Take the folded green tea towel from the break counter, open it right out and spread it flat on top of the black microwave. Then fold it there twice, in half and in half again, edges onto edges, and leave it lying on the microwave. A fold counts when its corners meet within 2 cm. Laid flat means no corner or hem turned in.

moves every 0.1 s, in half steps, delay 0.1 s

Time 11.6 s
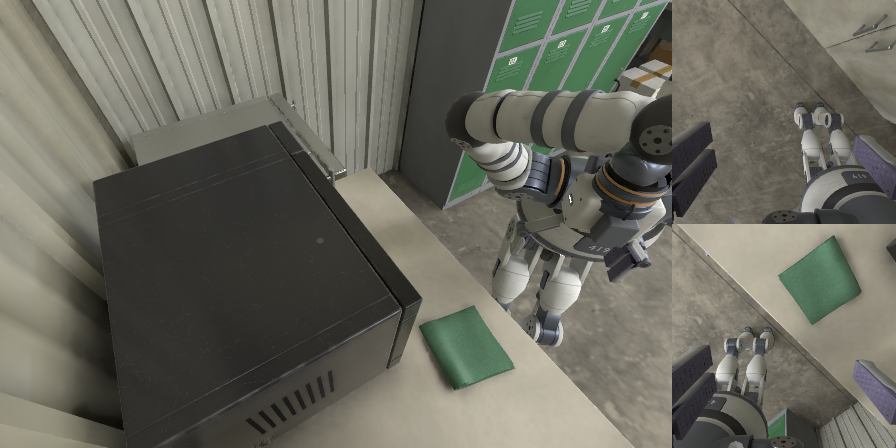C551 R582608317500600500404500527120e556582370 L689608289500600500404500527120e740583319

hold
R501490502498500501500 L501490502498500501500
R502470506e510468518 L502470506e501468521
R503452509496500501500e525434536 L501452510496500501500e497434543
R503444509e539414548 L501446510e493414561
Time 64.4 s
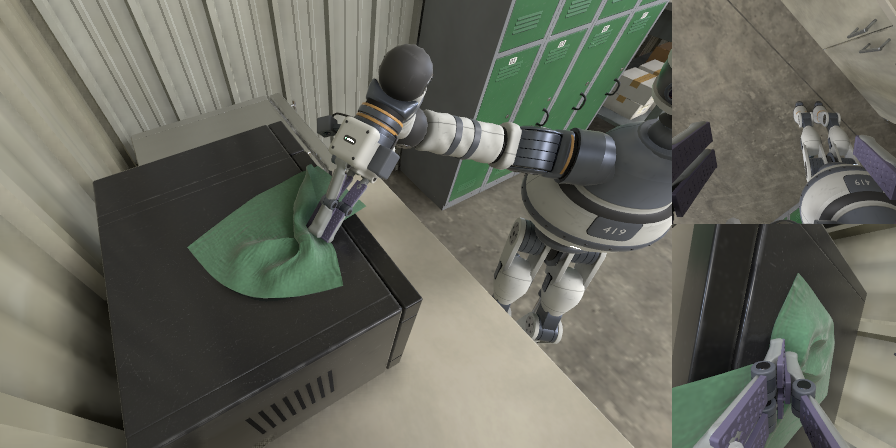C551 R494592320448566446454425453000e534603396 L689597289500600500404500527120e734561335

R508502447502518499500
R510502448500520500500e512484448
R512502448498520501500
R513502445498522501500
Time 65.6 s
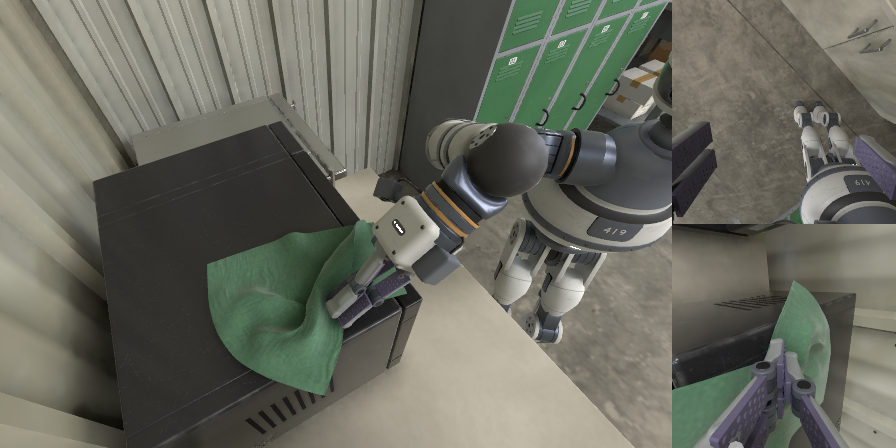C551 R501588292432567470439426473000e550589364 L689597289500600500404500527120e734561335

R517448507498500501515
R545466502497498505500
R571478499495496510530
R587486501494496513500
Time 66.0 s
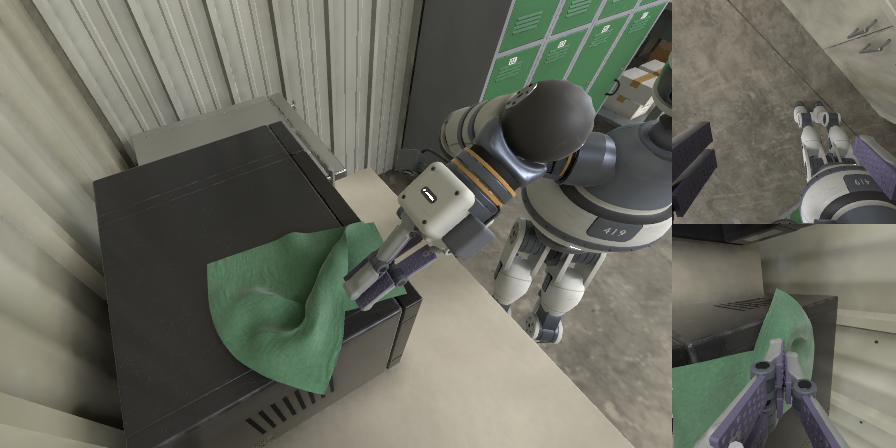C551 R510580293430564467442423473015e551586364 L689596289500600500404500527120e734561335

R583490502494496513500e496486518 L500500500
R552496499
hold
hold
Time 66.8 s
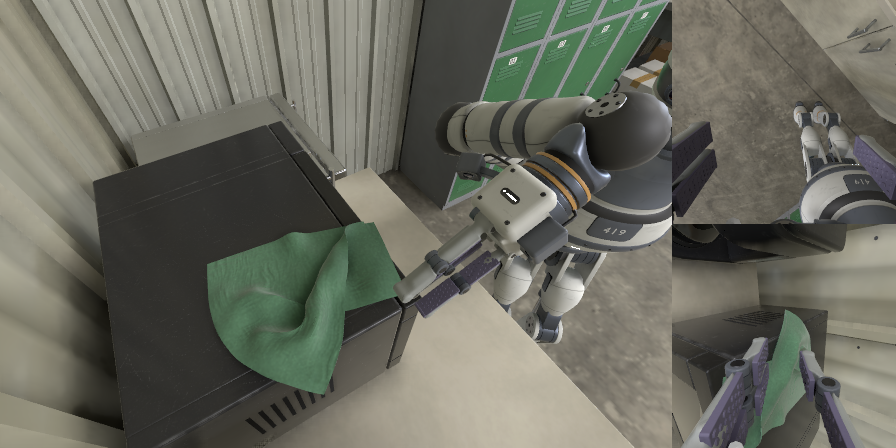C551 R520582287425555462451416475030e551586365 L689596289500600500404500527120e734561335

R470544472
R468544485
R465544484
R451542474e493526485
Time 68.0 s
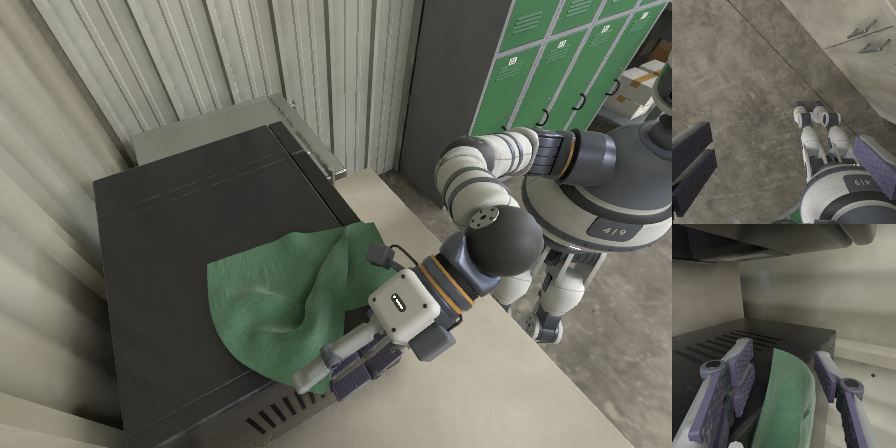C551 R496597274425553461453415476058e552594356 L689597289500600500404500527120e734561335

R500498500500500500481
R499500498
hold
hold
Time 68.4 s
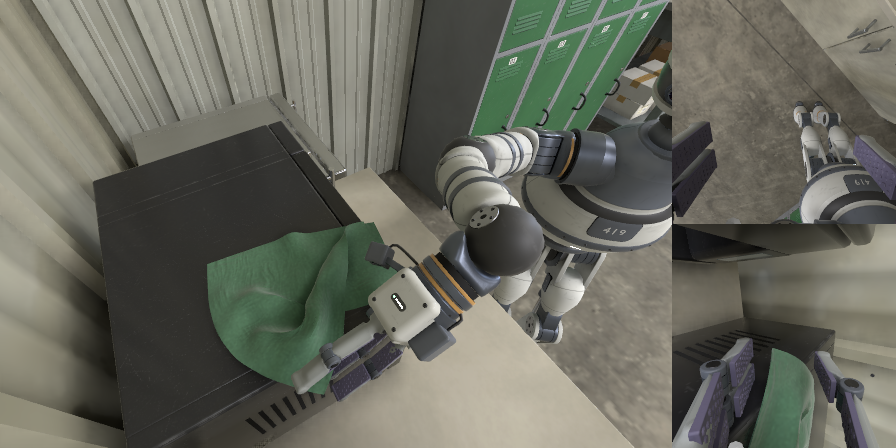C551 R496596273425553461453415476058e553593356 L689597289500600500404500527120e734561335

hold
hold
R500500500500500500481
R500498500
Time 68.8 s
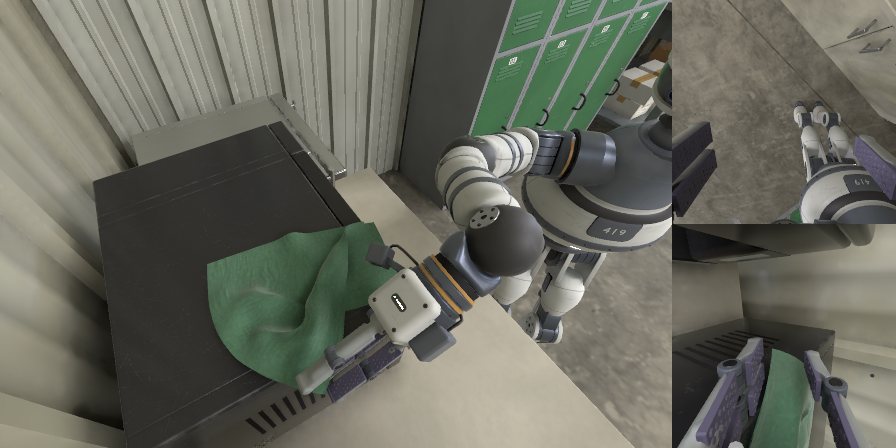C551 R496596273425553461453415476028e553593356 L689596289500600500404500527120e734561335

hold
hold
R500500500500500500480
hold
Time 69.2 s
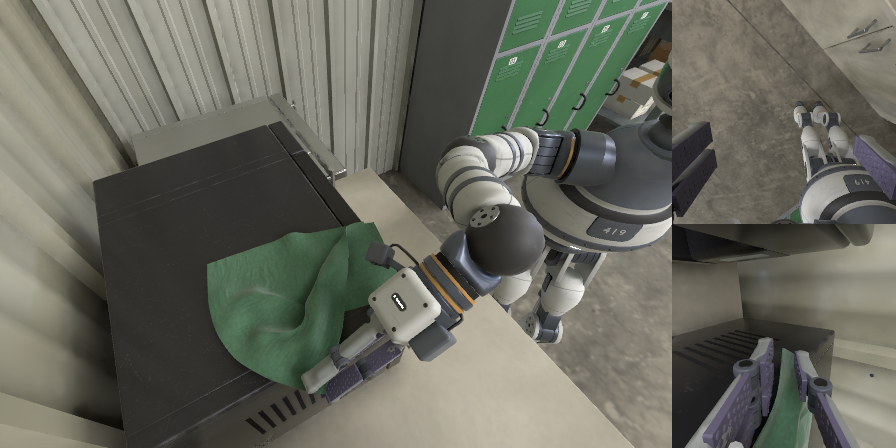C551 R496596273425553461453415476009e553593356 L689596289500600500404500527120e734561335

hold
hold
hold
hold
R497478503477510489500
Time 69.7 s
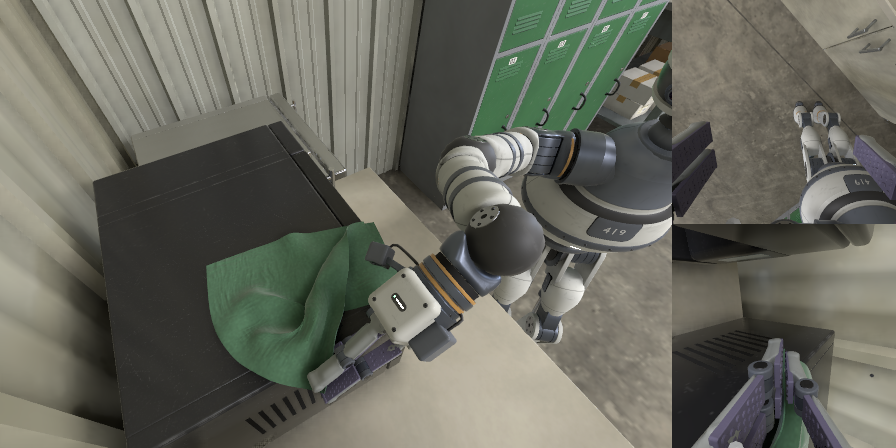C551 R496596273425553461452415478002e553593356 L689597289500600500404500527120e734561335

R494456506453520478500
R488448515444526472500
R483452518446526471500
R476454523446524470500
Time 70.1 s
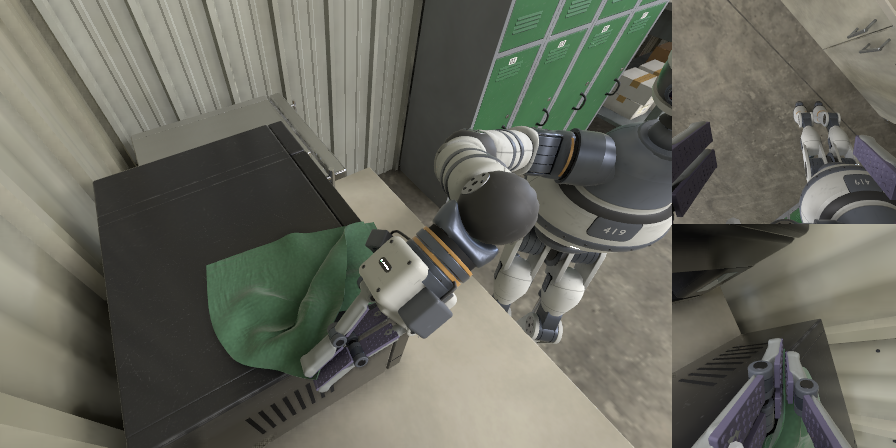C551 R494586276427551454437424516001e553590358 L689596289500600500404500527120e734561335

R471456527445524468500e489496518
R467460534446524465500e487498519
R462466538448524465500
R458472539448522465500
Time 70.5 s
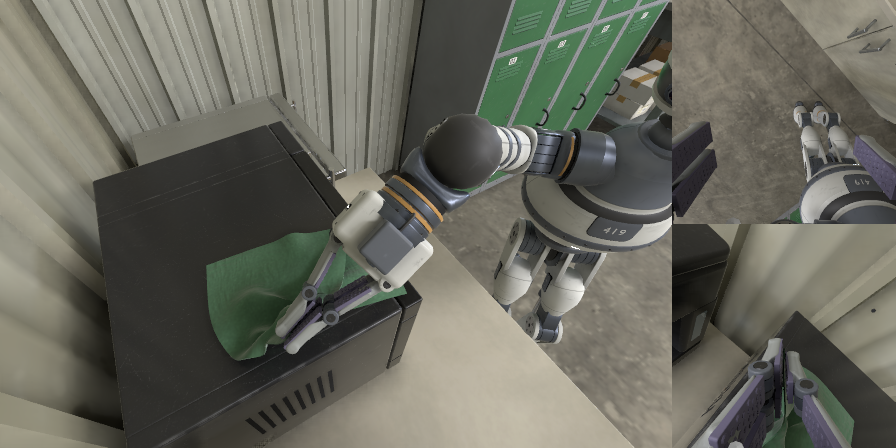C551 R487578283431549447427456553001e550589363 L689597289500600500404500527120e734561334

R457474542448522463500
R454482545449522460500
R454488547451520459500
R454496545453520459500
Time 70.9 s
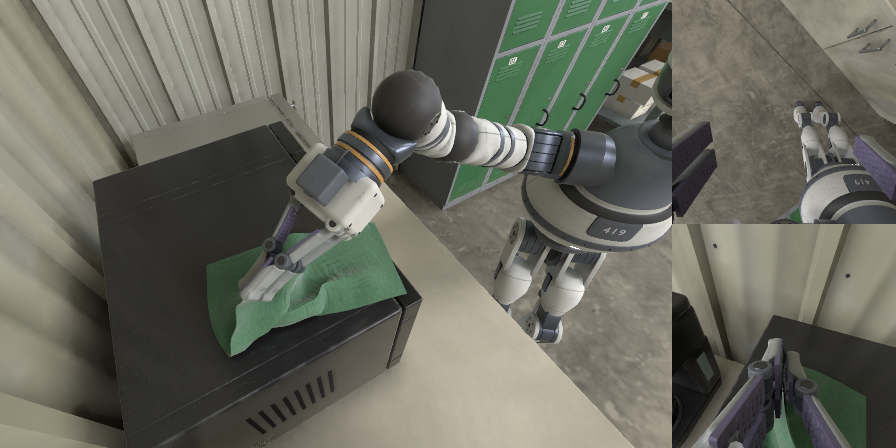C551 R478574292436547439431501573001e547589369 L689596289500600500404500527120e734561335

R454502545451520459500
R456510544452520457500
R457518542451518455500
R462524538453518454500e474532530
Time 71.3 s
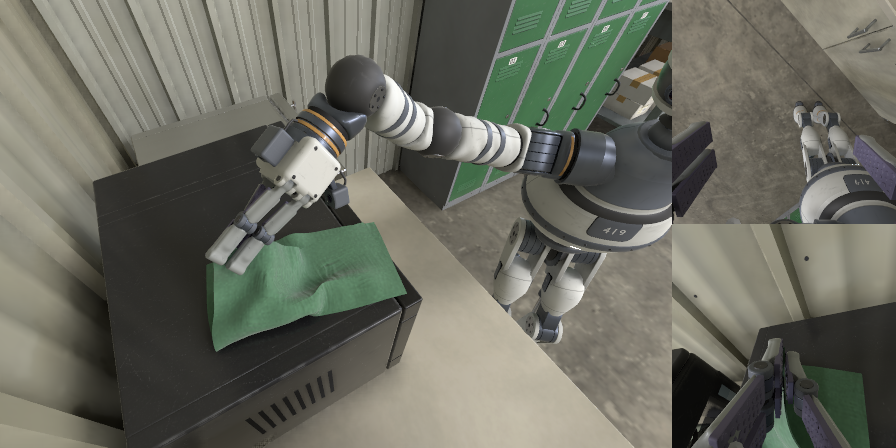C551 R468576302441543431450548572001e542593377 L689596289500600500404500527120e734561335

R466526532458516457500e479530526
R480518521473510471500e488520515
hold
R500500500
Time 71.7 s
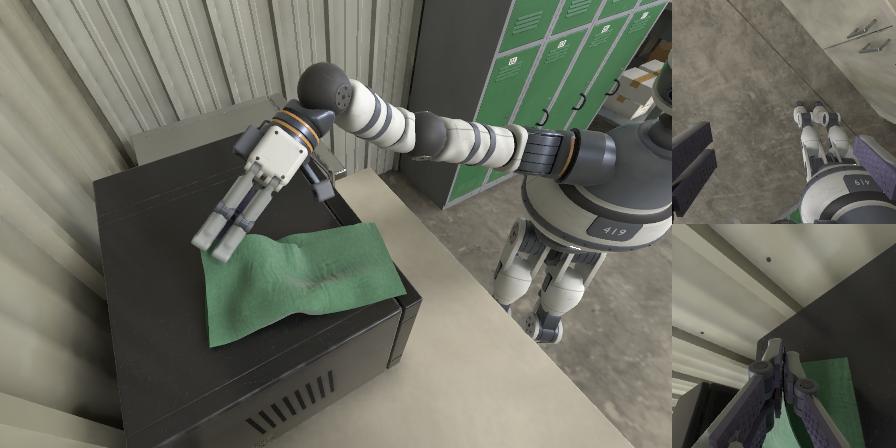C551 R464579307444540427468571563001e539598380 L689596289500600500404500527120e734561335

hold
hold
hold
R500502500497500499500
R494508502491502490500
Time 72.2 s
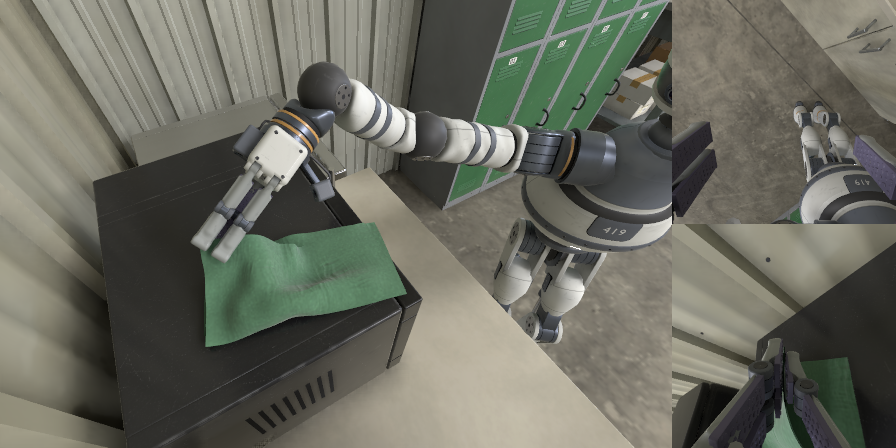C551 R464579307444540427468571563001e539598380 L689596289500600500404500527120e734561335

R487514504483504480500
R484518508480506477500
R484518508480506477500
R482518508479506475500
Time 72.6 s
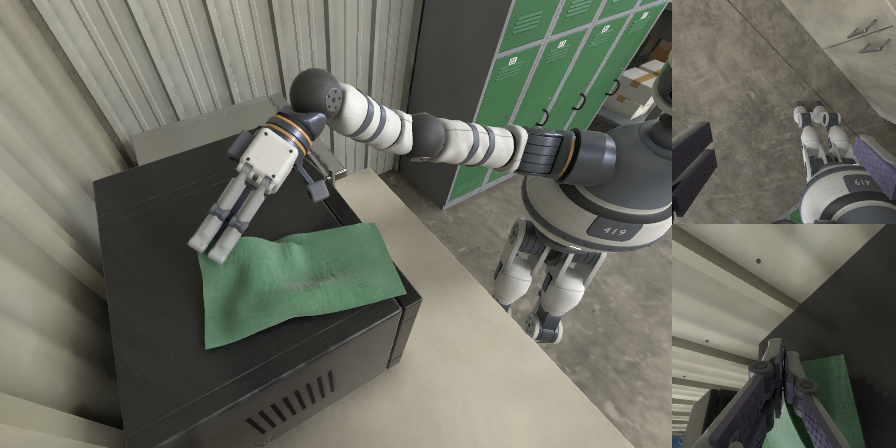C551 R461583308447538424482583554001e538599381 L689596289500600500404500527120e734561335

R484518508479506475500
R489518506482508477500
R493518504484506478500
R497516503485504480500
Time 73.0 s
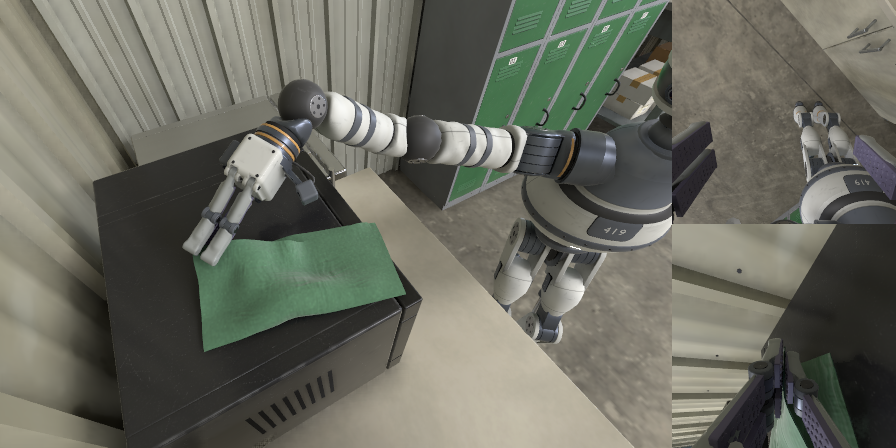C551 R458586309450536421498590543001e537601382 L689596289500600500404500527120e734561335

R497518505485504480500
R497518505486506477500
R496518506487504479500
R499512503492502488500
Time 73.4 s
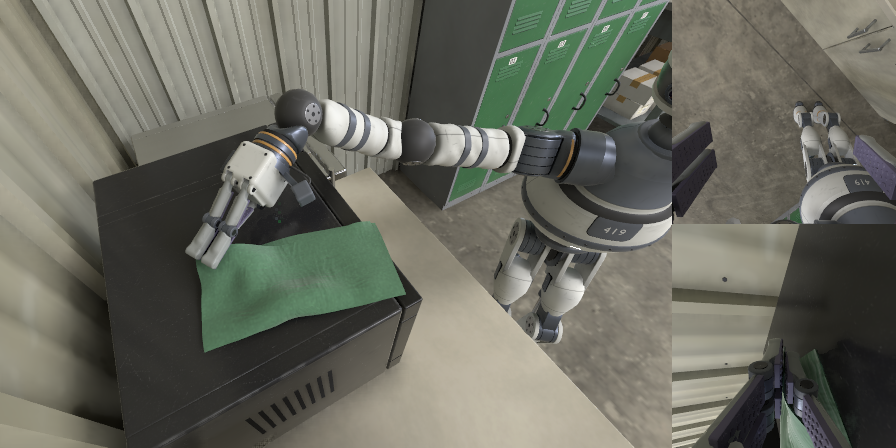C551 R457590310452535419514594532001e535604385 L689596289500600500404500527120e734561335

R500504500
hold
hold
R500498500500500500516
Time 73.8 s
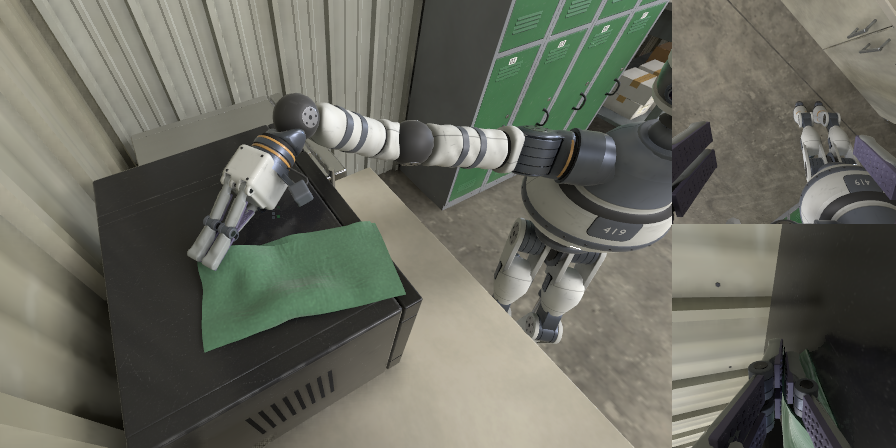C551 R457591310453535419517594530001e535605385 L689596289500600500404500527120e734561335

R498494501
R498490501
R500492500
R500496500
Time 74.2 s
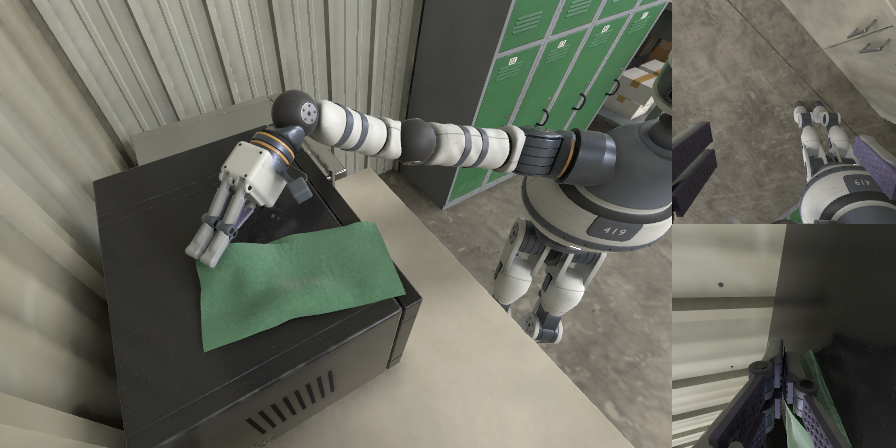C551 R457589310453535419517594530001e536603384 L689596289500600500404500527120e734561335

R499498503
R497498503
R491500511498504501500
R484500520
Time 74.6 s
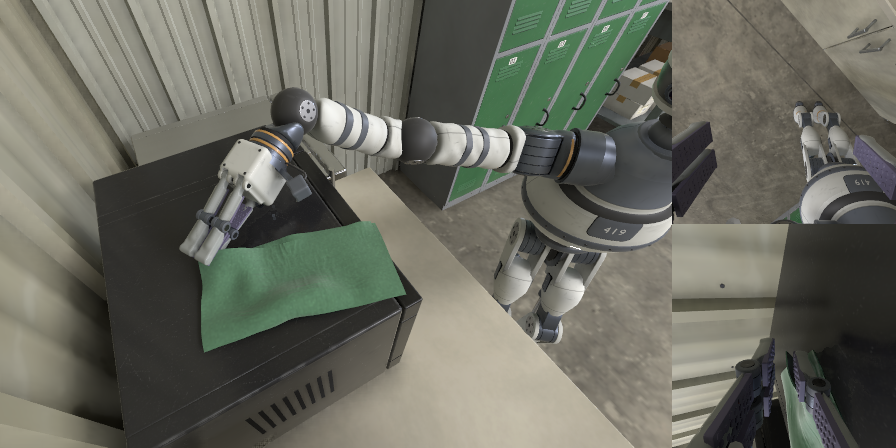C551 R456589311452534419517594530018e536603384 L689597289500600500404500527120e734561335

R478502528498504501500
R484494527499504503500
R496466527506500513500
R511438522515494527500
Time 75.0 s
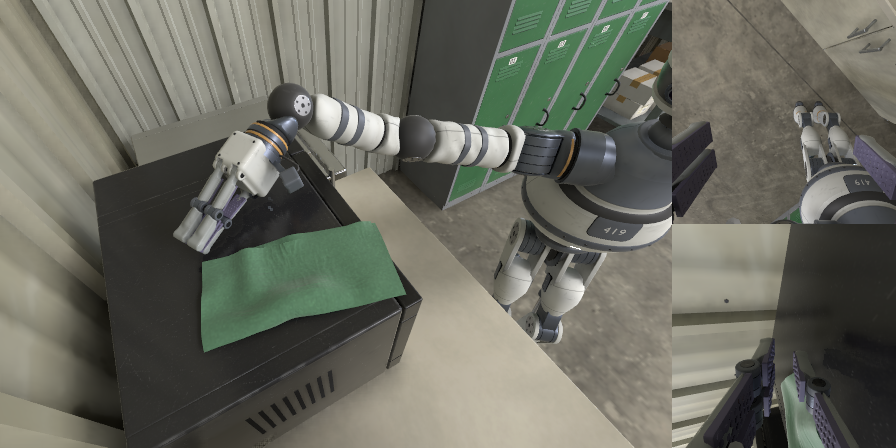C551 R453586317450533420514594530018e536601386 L689597289500600500404500527120e734561335

R525444511526484540500
R528468501535476549496
R528482497539470554500
R528484497539468554494e502496499
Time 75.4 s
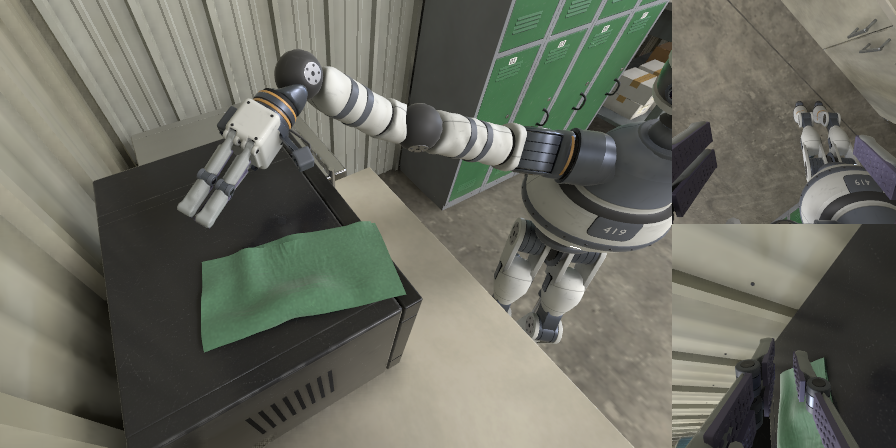C551 R459578318451535420476583551018e538596386 L689597289500600500404500527120e734561335

R530484496539468554500e503492497
R532484496539470554500e503492497
R531476498537470555500e505488503
R529486499539468554500e506488498
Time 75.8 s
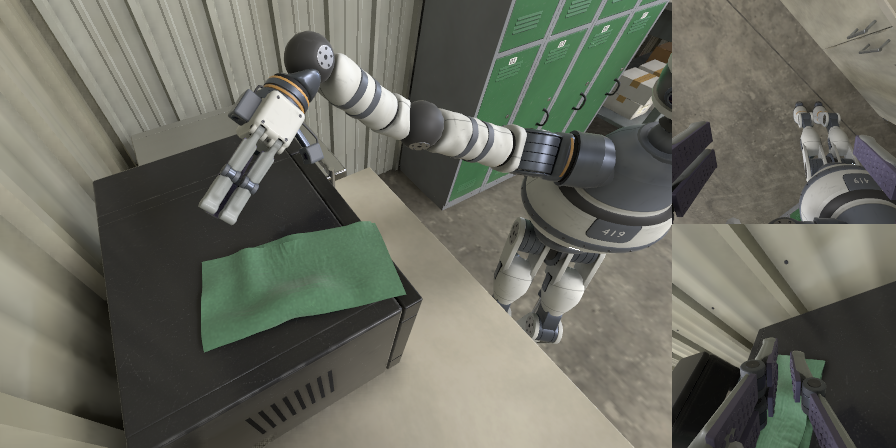C551 R465574318455539420436548560012e538595386 L689596289500600500404500527120e734562334

R528484497539468554500e507484496
R530488494537468553497
R528498495531466555500
R524508496523460556500
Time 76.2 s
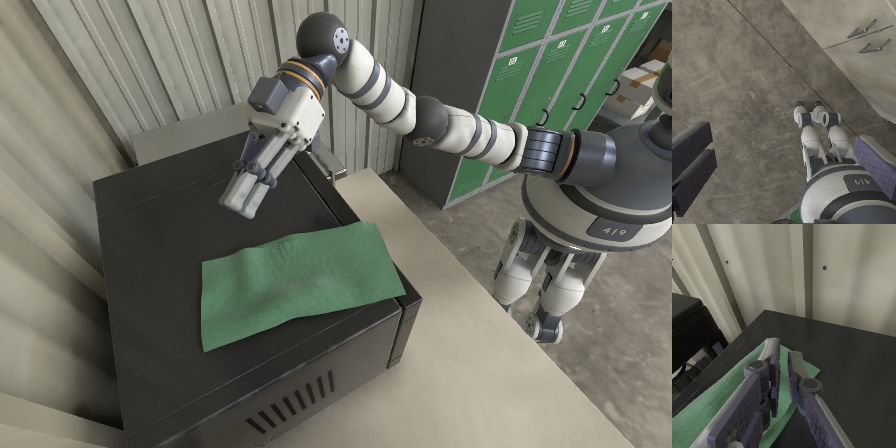C551 R472571317457542420412502548007e539594387 L689597289500600500404500527120e734561334

R522516497520458554500
R522516497518458553500
R524514496518456555500
R524514496520456554503
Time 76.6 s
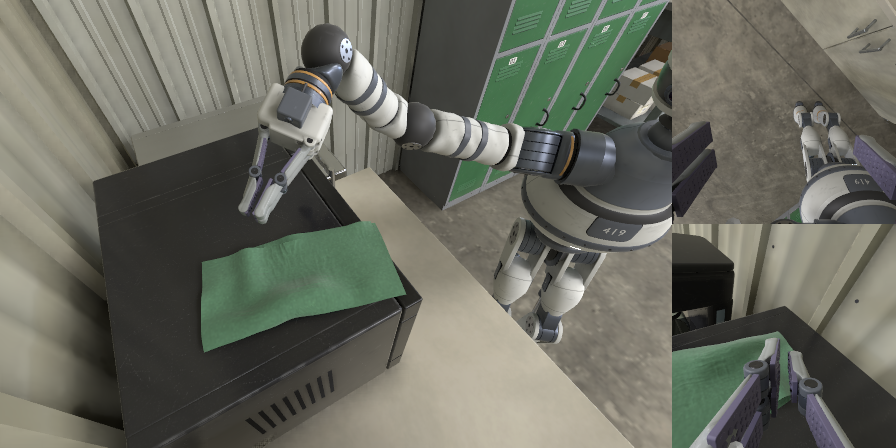C551 R477575316468539414412454512007e536600392 L689596289500600500404500527120e734561334

R524514496520456554503
R524514496518456555493e499506498
R525514498518458553500e497504492
R524514496520458553500
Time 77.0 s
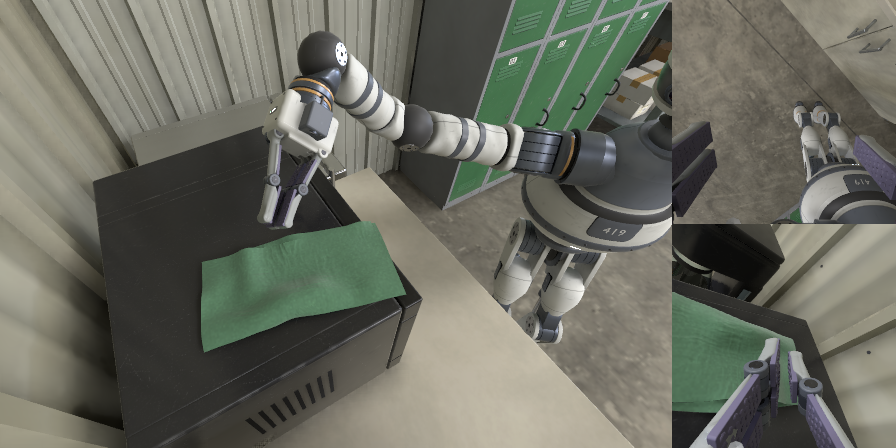C551 R482577316478540411434427483010e535602392 L689596289500600500404500527120e734561335

R524516496520458554500
R524516496519456557500
R523514499518456555500
R523512499519460551500
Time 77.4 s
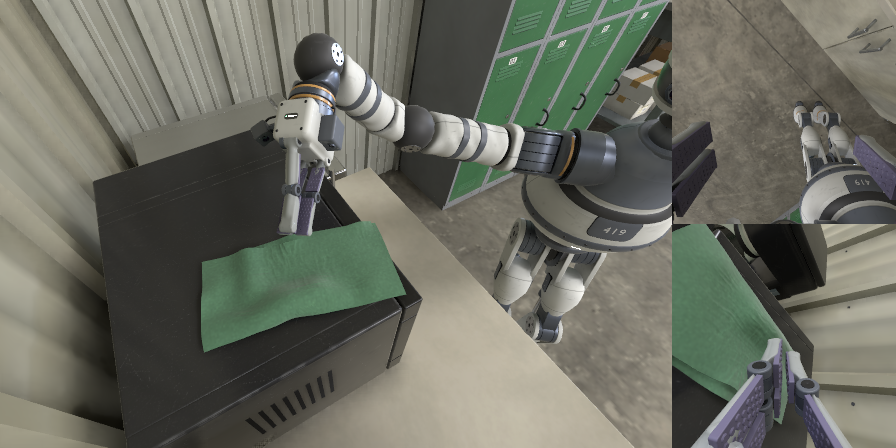C551 R487581315489546412477413457000e536600390 L689597289500600500404500527120e734561334

R514508497513476532500
R506504498504492513500
hold
hold
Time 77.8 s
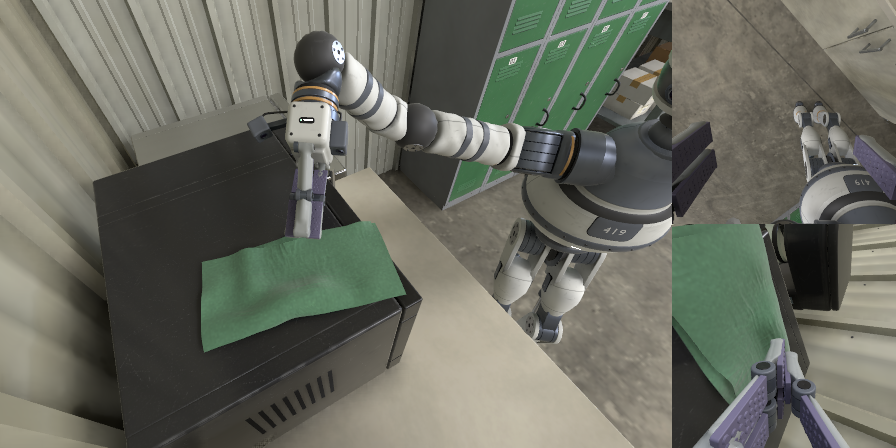C551 R489582314491550414495413450000e536599390 L689597289500600500404500527120e734561335

R498516488
R498532473
R498542467
R496540470
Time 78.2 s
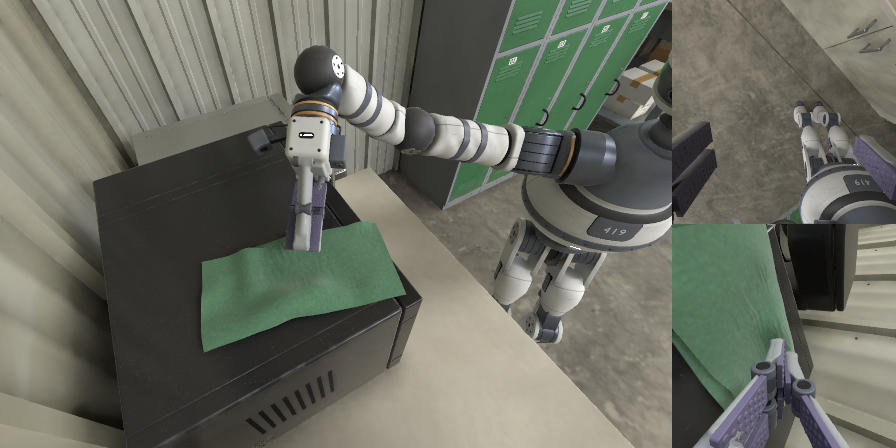C551 R488588309491550414495413450000e535602390 L689597289500600500404500527120e734561335

R496534482
R500528494500502500500
R501516502500512500500
R501506504499524498500
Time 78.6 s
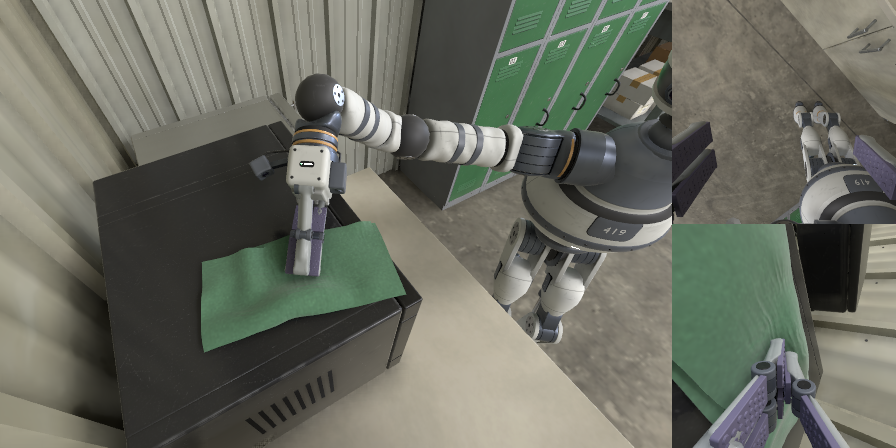C551 R488593308486549414492413451000e534607392 L689596289500600500404500527120e734561335

R501506504501530497500
R503506503502532499500e496518518
R503506503502532499500
R501506504502532499500
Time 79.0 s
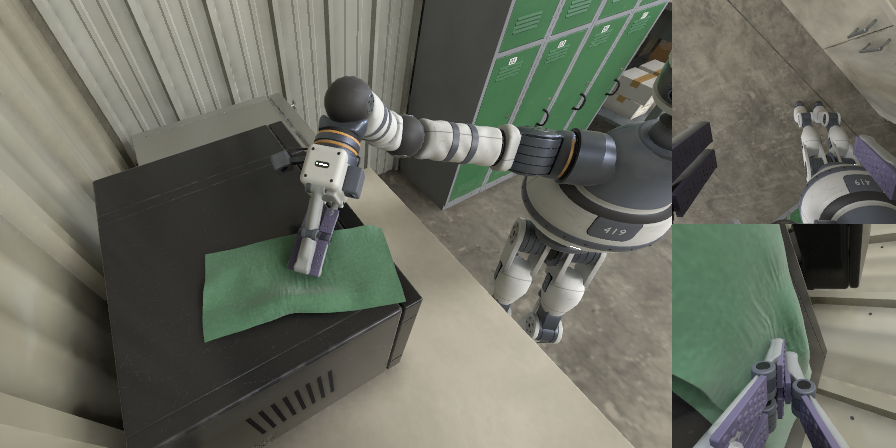C551 R489593308466549420481413455000e533610397 L689597289500600500404500527120e734561334

R501506502502532499500
R501506504502532499500
R503506503501532497500
R507506502501534497500
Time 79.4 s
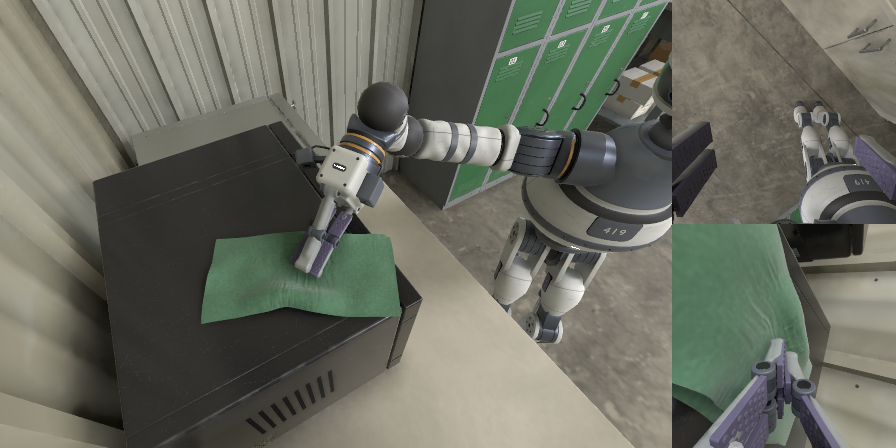C551 R490593309451549428472413460000e533610398 L689597289500600500404500527120e734561334

R509506503502534499500
R509506503502532499500
R509506503501532497500
R509506503501534497500
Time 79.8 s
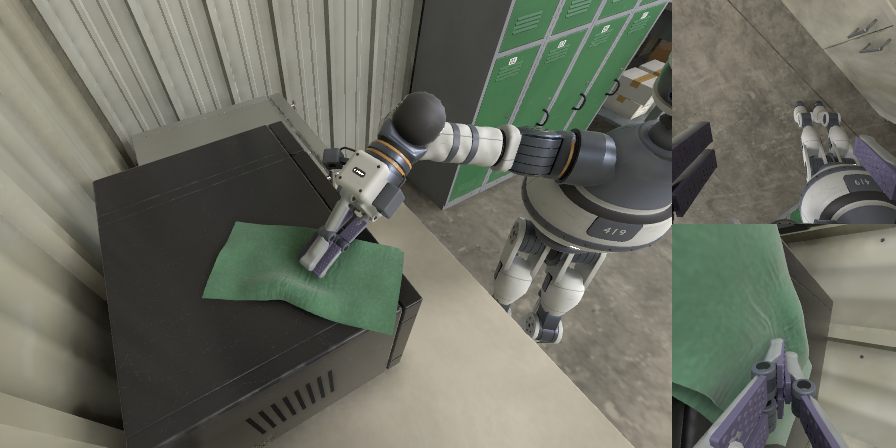C551 R492593310435549441464413468000e533609394 L689597289500600500404500527120e734561334

R511506503501534497500
R511506503501532497500
R513506500503532497500e509490457
R515506499503534497500
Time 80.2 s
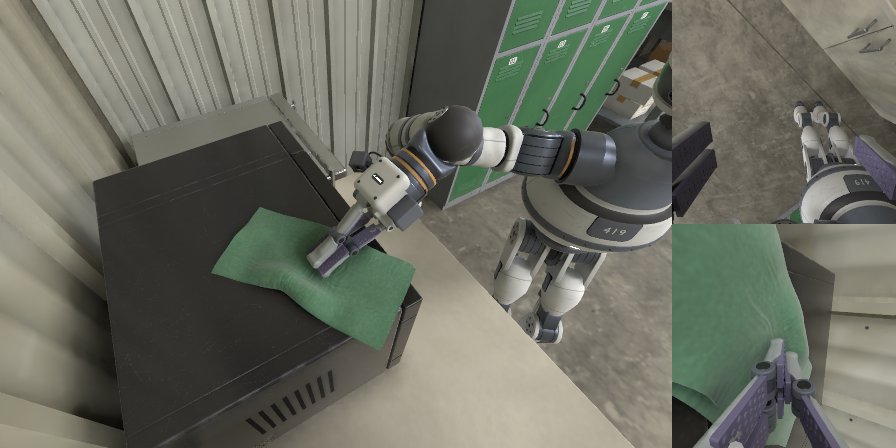C551 R495593310423549460456413478000e535606387 L689596289500600500404500527120e734561334

R516506497501534497500
R518506496502534499500e517474461
R518506498501534497500e520468464
R516506499501534497500e523466461
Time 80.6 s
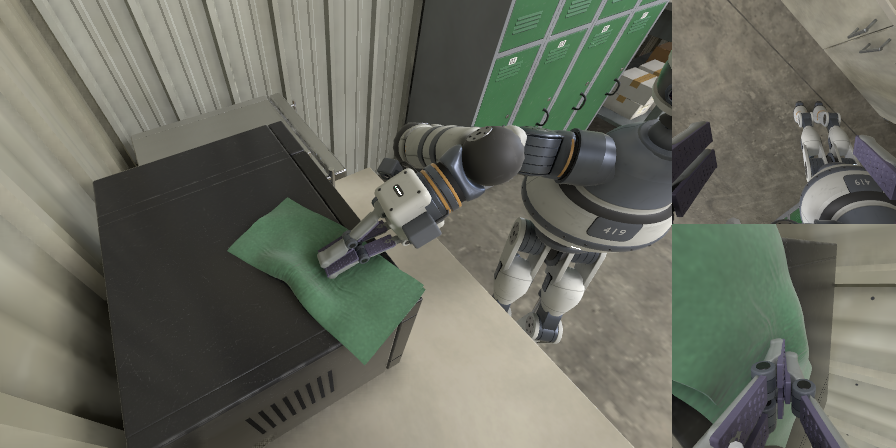C551 R498593309416549477453413488000e538601379 L689597289500600500404500527120e734562334

R516506497501532497500e525470460
R516502497499530498500e525472462
R515490499499518498500e522468476
R513476500e517468494
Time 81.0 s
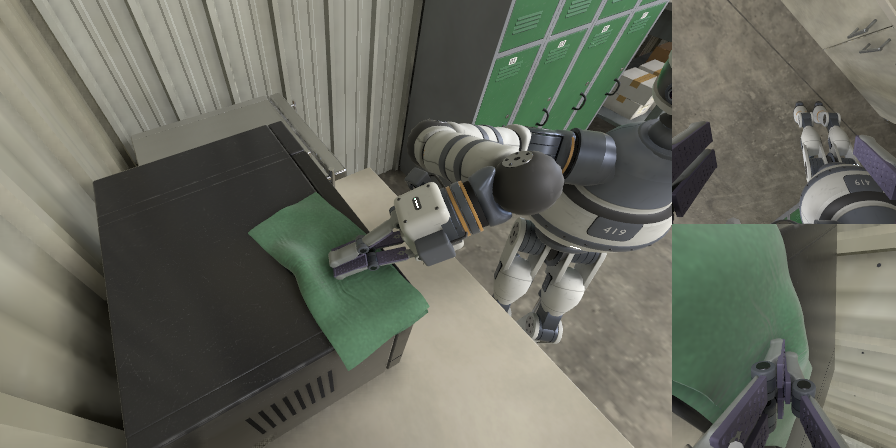C551 R502592309413549494451413497000e543595372 L689597289500600500404500527120e734562334

R513464502499498498500e515466501
R519464500500494500515e513468508
R547468489499484504500e513464513
R575468477498476507530e515458520
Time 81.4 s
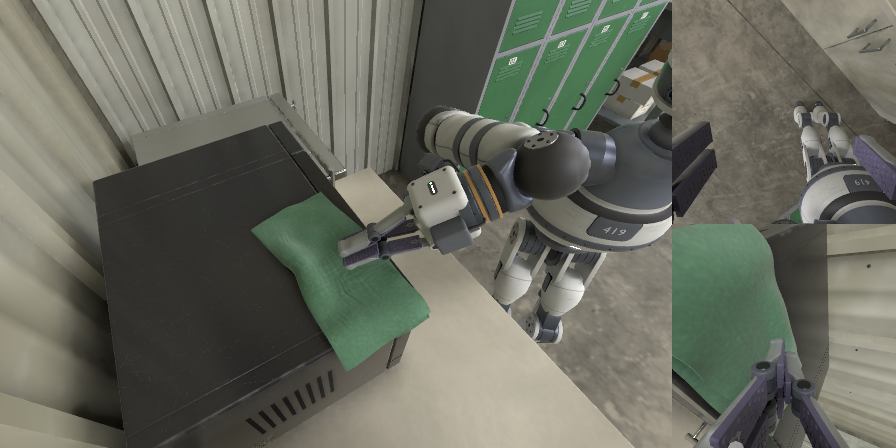C551 R507585308413548489452412494000e546588373 L689596289500600500404500527120e734561334

R590470474499472509500e518456517
R587472475498474507500e520464508
R556484484499484504500
R518498492
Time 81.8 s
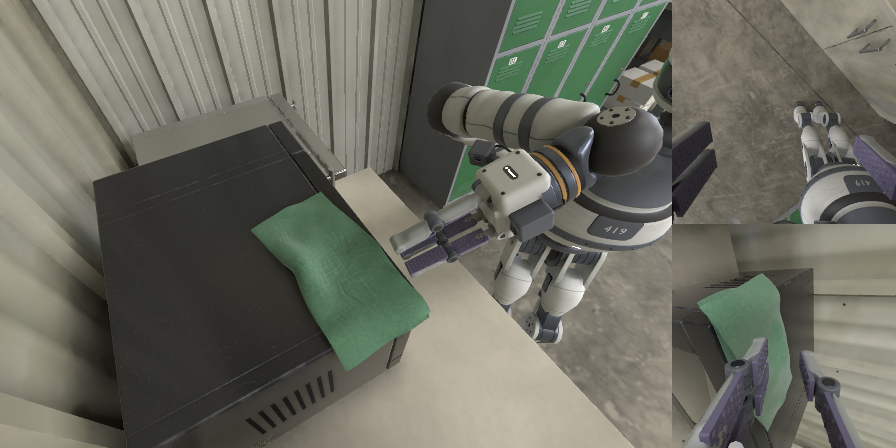C551 R524579303414543473459410488030e549581376 L689596289500600500404500527120e734561335

hold
hold
hold
hold
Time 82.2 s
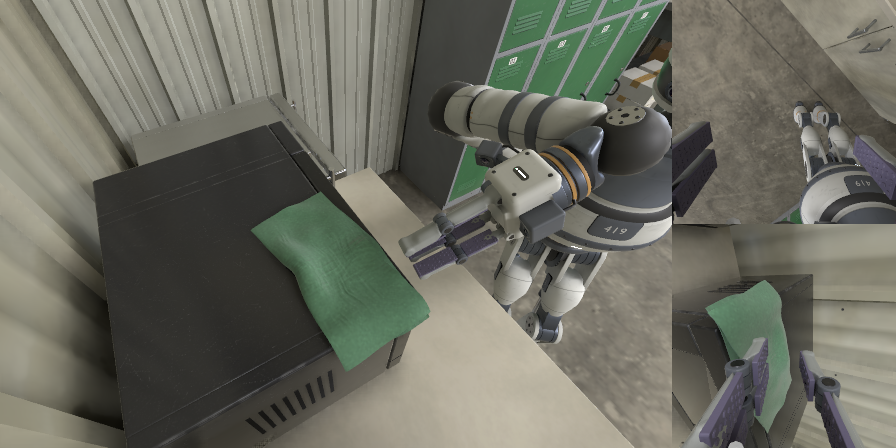C551 R524579303414543473459410488030e549581376 L689596289500600500404500527120e734561335

hold
hold
hold
R482512497502494493490
R464524493504488488480
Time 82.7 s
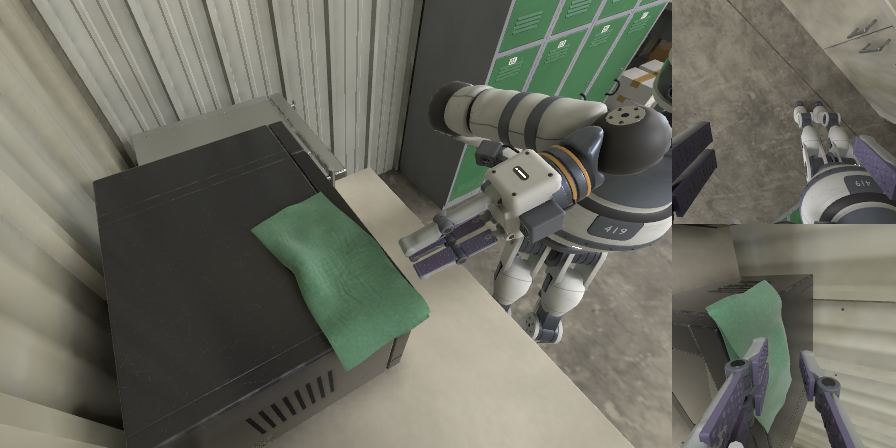C551 R523580303414544473458410487030e548581376 L689596289500600500404500527120e734561335

R453530492506488485500
R455528492506488485470
R457528491506486485500
R460530492506486487500
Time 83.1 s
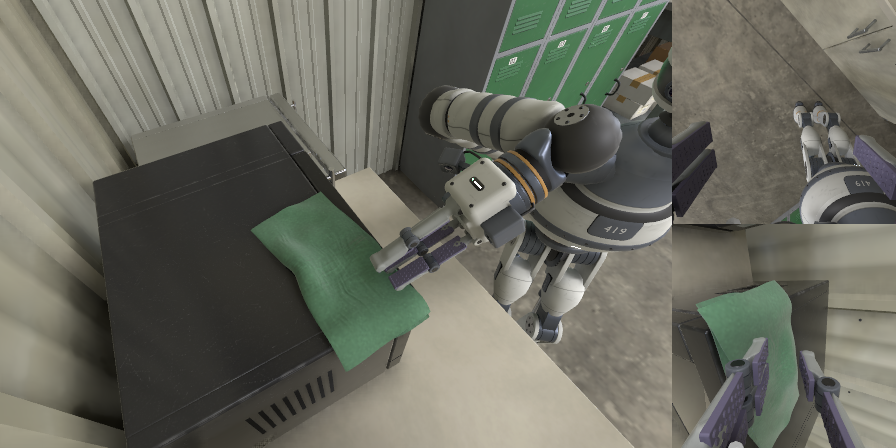C551 R514586301422554468450416480017e545585379 L689596289500600500404500527120e734561335

R473536496504492492500
R492536496
R504522486500502500500
R508506479500504500507e507502477
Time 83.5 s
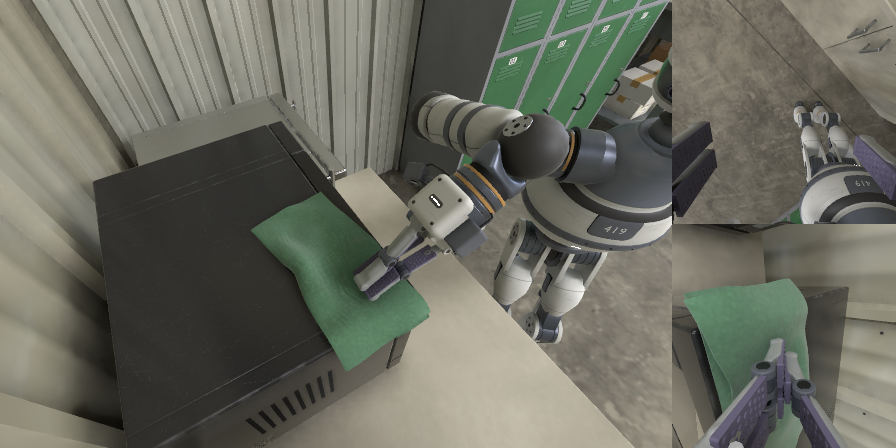C551 R510593300426558466447419476000e543588380 L689596289500600500404500527120e734561335

R516488484499502503500
R523472494496498506508
R528456503494498508500
R534460506495498510526
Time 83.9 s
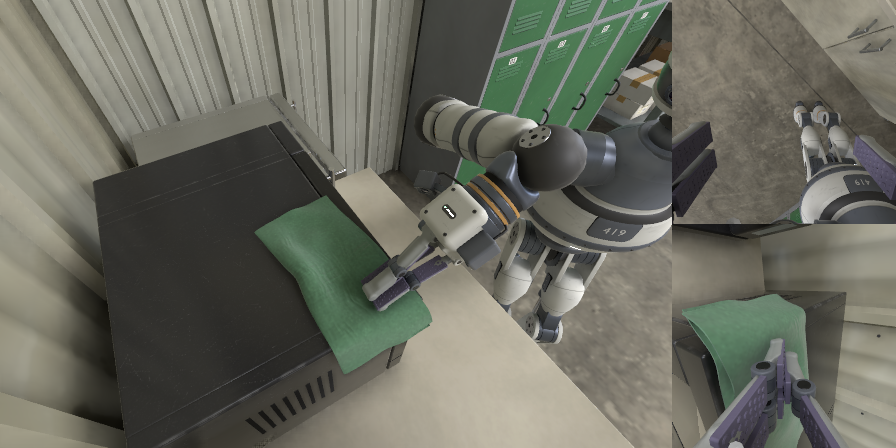C551 R513589298425556465449417477000e545586378 L689596289500600500404500527120e734561335

R555478501492496515500
R575496498490496522540
R589504500489496525532e504496494
R587506501489496523514e508496485
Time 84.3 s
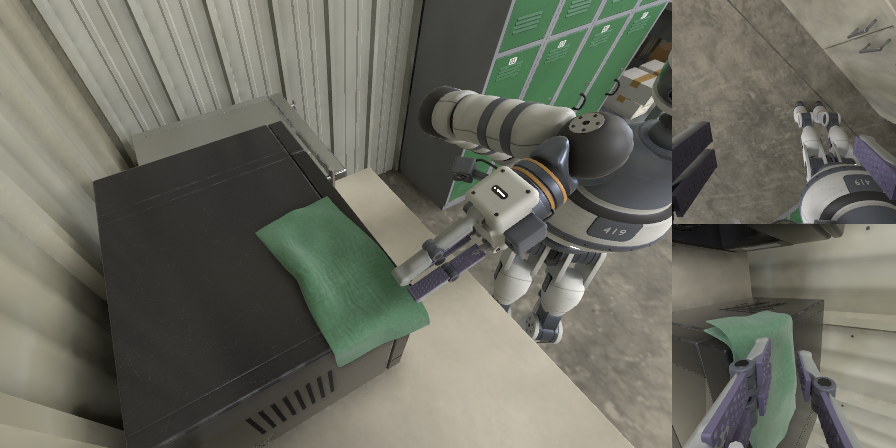C551 R529585298418540459464408482045e546584378 L689596289500600500404500527120e734561335

R563522500490498520500
R540538501491498518506
R530548503492500515500
R528544503492500513500e505496490
